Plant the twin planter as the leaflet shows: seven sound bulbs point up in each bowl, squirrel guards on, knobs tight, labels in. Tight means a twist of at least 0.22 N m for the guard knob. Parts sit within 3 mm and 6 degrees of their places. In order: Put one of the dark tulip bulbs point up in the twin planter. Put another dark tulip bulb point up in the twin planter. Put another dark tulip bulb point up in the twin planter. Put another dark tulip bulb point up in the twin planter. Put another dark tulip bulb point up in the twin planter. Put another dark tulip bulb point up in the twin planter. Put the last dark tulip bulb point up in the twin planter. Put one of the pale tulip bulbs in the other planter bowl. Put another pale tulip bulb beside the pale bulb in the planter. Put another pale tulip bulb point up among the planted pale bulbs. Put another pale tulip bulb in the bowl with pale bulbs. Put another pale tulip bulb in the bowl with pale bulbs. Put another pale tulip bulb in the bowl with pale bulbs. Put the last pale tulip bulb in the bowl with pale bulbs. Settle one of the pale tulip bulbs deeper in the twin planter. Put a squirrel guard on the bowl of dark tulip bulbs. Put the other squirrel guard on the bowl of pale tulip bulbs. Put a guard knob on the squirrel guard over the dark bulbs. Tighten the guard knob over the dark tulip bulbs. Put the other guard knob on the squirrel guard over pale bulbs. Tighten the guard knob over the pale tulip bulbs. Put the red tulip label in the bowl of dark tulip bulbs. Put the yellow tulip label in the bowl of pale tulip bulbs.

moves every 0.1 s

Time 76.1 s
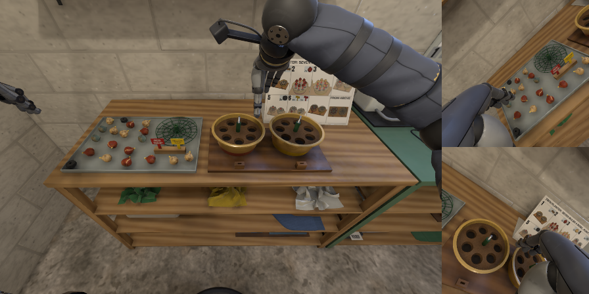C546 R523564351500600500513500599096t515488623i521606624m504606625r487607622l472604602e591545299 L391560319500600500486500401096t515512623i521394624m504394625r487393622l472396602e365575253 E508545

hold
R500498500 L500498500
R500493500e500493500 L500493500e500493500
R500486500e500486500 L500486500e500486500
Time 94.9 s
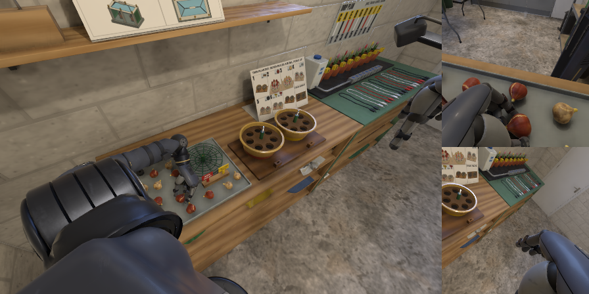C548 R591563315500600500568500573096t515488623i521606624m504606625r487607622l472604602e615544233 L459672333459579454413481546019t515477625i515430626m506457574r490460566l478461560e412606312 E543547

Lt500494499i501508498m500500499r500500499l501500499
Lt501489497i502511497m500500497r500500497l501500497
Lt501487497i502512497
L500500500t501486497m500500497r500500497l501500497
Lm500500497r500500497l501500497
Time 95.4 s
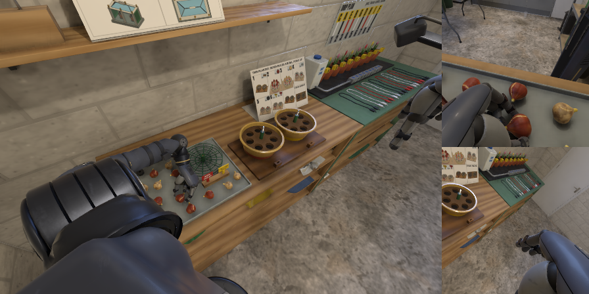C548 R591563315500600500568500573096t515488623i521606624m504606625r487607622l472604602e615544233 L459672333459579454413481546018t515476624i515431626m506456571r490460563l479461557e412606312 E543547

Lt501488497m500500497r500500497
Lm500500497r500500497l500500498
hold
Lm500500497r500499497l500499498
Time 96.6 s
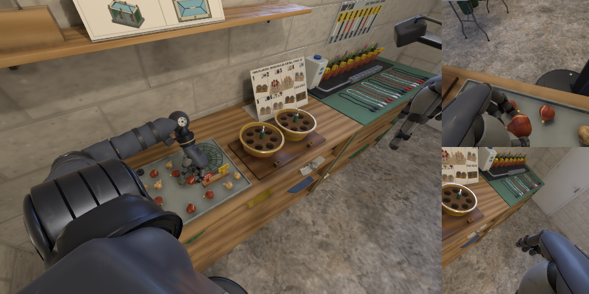C548 R591563315500600500568500573096t515488623i521606624m504606625r487607622l472604602e615544233 L475647341470591472407478530018t516476624i515431625m506455562r490458556l478459551e407598314 E543547

L549476524520491496500
L550481525520492497500
L552486526520493497500
L553489527520495497500
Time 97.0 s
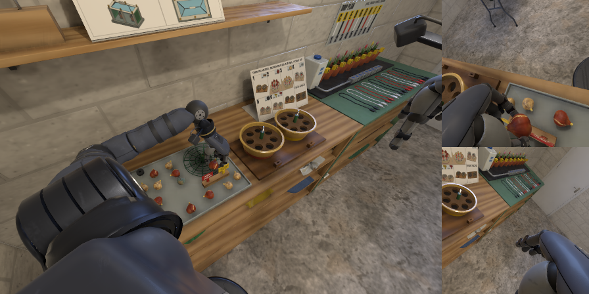C548 R591563315500600500568500573096t515488623i521606624m504606625r487607622l472604602e615544233 L496640353475597497404476512018t516476624i515431625m506455562r489458556l478458551e416600322 E543547

L552493528521496496500e538518514
L552496529521498495500
L551498530520500494500
L550500531521502493500
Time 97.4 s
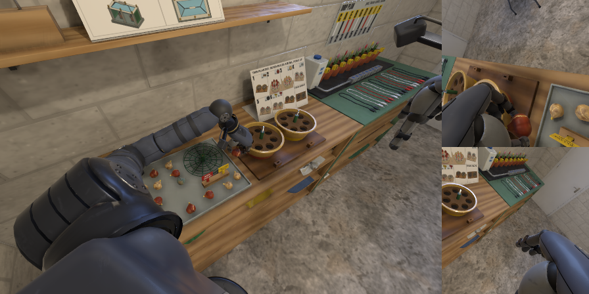C548 R591563315500600500568500573096t515488623i521606624m504606625r487607622l472604602e615544233 L518637367482595525402481503018t516476624i515431625m506455562r489458556l478458551e432607328 E543547

L548505532521505491500
L546509533520508489500
L539514531519509488500
L531518527517510489500
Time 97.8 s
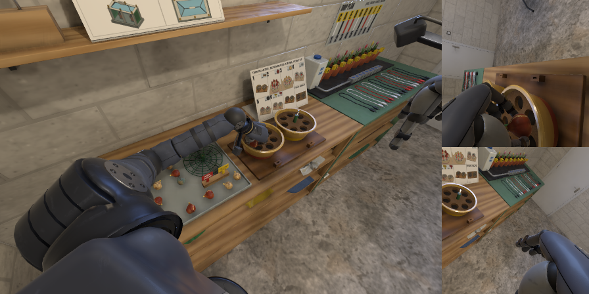C548 R591563315500600500568500573096t515488623i521606624m504606625r487607622l472604602e615544233 L537641381501586551401494510018t516476624i515431625m506455562r489458556l478458551e443612328 E543547

L522522521514509491500
L513524513511507492500
L505520506507504495500
L501511502
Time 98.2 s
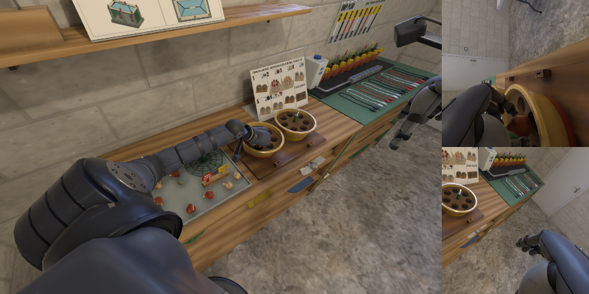C548 R591563315500600500568500573096t515488623i521606624m504606625r487607622l472604602e615544233 L543648387513578561402502518018t516476624i515431625m506455562r489458556l478458551e445615325 E543547

L500504500
hold
hold
hold
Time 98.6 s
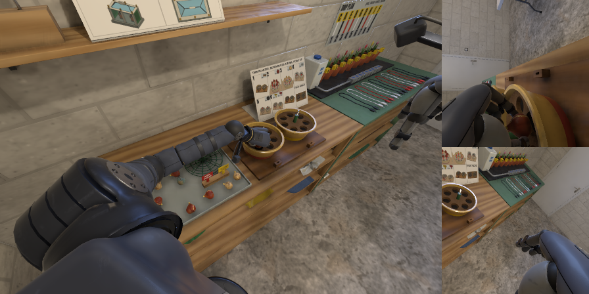C548 R591563315500600500568500573096t515488623i521606624m504606625r487607622l472604602e615544233 L543649387513578562402502518018t516476624i515431625m506455562r489458556l478458551e445615325 E543547

L502504501500500501500
L504508502499500502500
L503509502499500502500
L501507501500500501500
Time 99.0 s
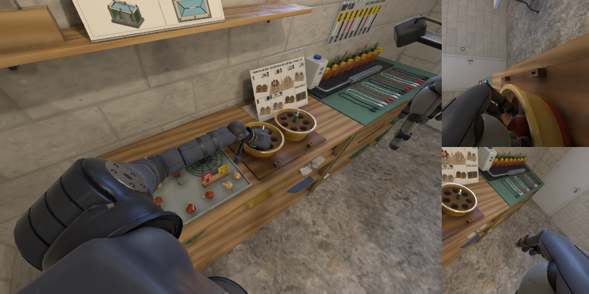C548 R591563315500600500568500573096t515488623i521606624m504606625r487607622l472604602e615544233 L544652388511579561402500518018t516476624i515431625m506455562r489458556l478458551e447616325 E543547

L500504500
hold
hold
hold
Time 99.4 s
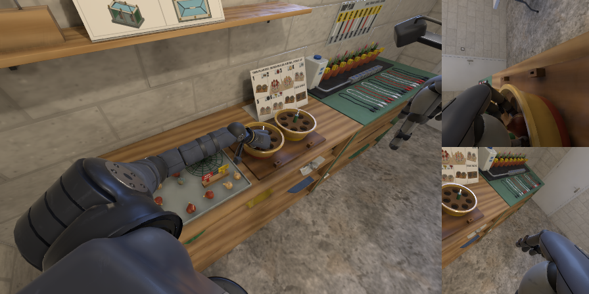C548 R591563315500600500568500573096t515488623i521606624m504606625r487607622l472604602e615544233 L544653388511578561402500518018t515476624i515431626m506455562r489458556l478458551e447616325 E543547

hold
hold
Lt501494499i501506499
Lt501500500i500501500
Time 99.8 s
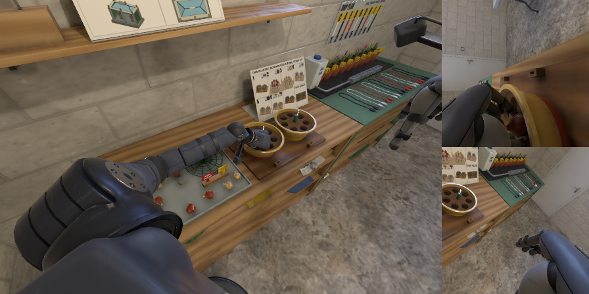C548 R591563315500600500568500573096t515488623i521606624m504606625r487607622l472604602e615544233 L544653388511578561402500518019t515476624i515430626m506455562r489458556l478458551e447616325 E543547

Lt500502500i500499500
Lt500503500i500498500
Lt500503500i500497500
hold
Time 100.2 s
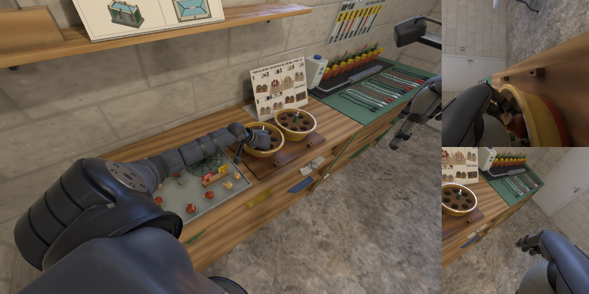C548 R591563315500600500568500573096t515488623i521606624m504606625r487607622l472604602e615544233 L544653388511578561402500518023t515480624i515428626m506455562r489458556l478458551e447616325 E543547

Lt500501500
Li500498500
L500494499
L500482499i500498500
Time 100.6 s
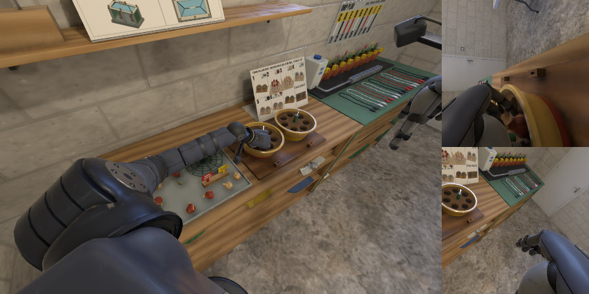C548 R591563315500600500568500573096t515488623i521606624m504606625r487607622l472604602e615544233 L544651387511579561402499518025t515480624i515426626m506455562r489458556l478458551e447616325 E543547

L496473497497499500500i500499500m500501504r500502502l500501501
L488473490491496499500m500502507r500502506l500502505
L477479480485494498500i500501500m500501509l500501504e480496497
L465486470480492497500l501502504
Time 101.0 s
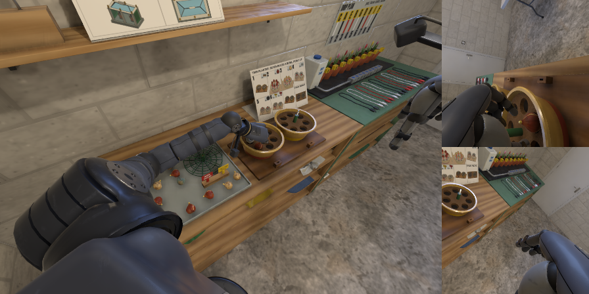C548 R591563315500600500568500573096t515488623i521606624m504606625r487607622l472604602e615544233 L537641381510587549401504512024t515480624i515426626m506457571r490460561l478460555e442613326 E543547

L457492464477491497500m500499504r500500502l501501504
L453497461476491497500m500499503r500500502l501500504
L452501460475492497500m500500502r500500502
L451505460474492497500r500500502e453487475
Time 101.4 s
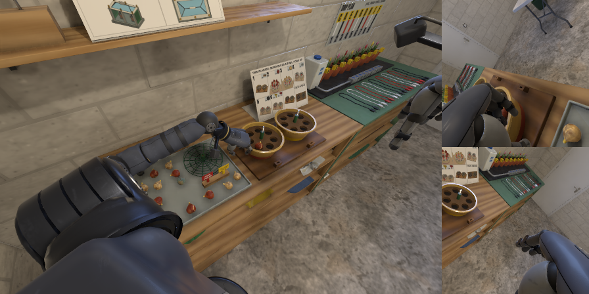C548 R591563315500600500568500573096t515488623i521606624m504606625r487607622l472604602e615544233 L517641363510598517401511497024t515480624i515426626m506457574r490460564l479461559e423609320 E543547

L451507460474491496500r500500502l500500501e456489469
L451510460473491496500e460491463
L451513461473491497500e466495459
L451516462473491497500
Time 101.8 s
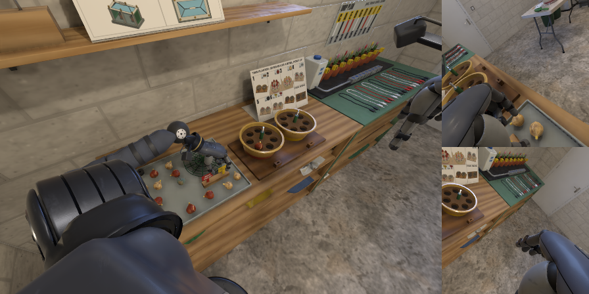C548 R591563315500600500568500573096t515488623i521606624m504606625r487607622l472604602e615544233 L497645345516597481403512479024t515480624i515426626m506457574r490460565l478461560e406605304 E543547

L452520463473491496500
L453523464473491496500
L456526466474491497500
L460528470476492497500
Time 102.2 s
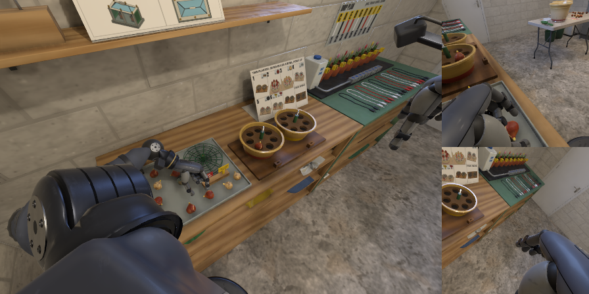C548 R591563315500600500568500573096t515488623i521606624m504606625r487607622l472604602e615544233 L478654329526582449407506463024t515480624i515426626m506457574r490460565l478461560e398606285 E543547

L468529476479493497500
L478528484483494498500
L488521491489496499500
L495510497
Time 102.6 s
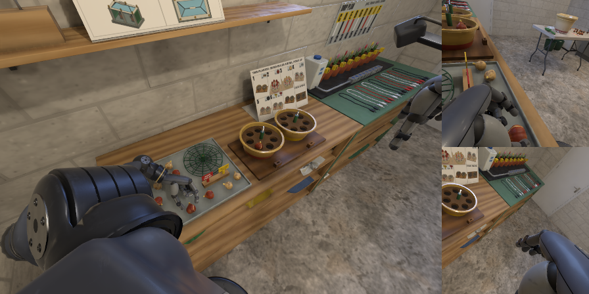C548 R591563315500600500568500573096t515488623i521606624m504606625r487607622l472604602e615544233 L470664322533569435411500455024t515480624i515426626m506457574r490460565l478461560e398608277 E543547

L499502499499500500500
hold
hold
L501509500500499501500t500505500i500495500
L501518499
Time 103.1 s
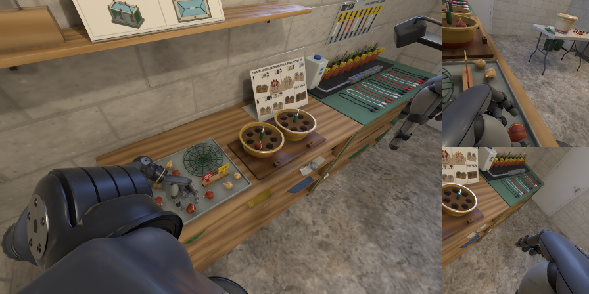C548 R591563315500600500568500573096t515488623i521606624m504606625r487607622l472604602e615544233 L470665322533569435411500455025t515481624i515425626m506457574r490460565l478461560e399609277 E543547

L501519499
L500516500500500500500t500501500
L500510500
hold
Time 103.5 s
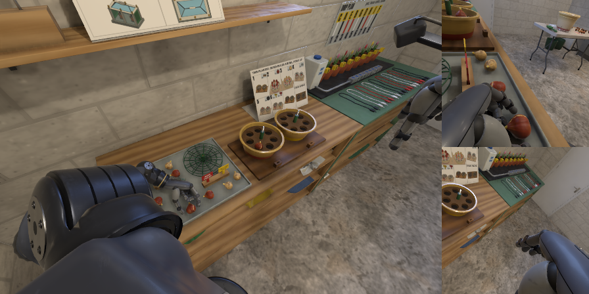C548 R591563315500600500568500573096t515488623i521606624m504606625r487607622l472604602e615544233 L470672322533568435411500455031t515485624i515421626m506457574r490460565l478461560e401612278 E543547

hold
hold
Lt500495500i500506500
hold
Lt500495500i500506500
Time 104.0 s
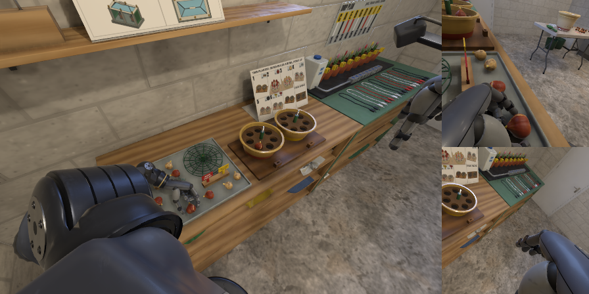C548 R591563315500600500568500573096t515488623i521606624m504606625r487607622l472604602e615544233 L470672322533569435411500454025t515481624i515426626m506457574r490460565l478461560e401612278 E543547

Lt500496500i500506500
Lt500496500i500506500
Lt500496500i500506500
Lt500498500i500504499
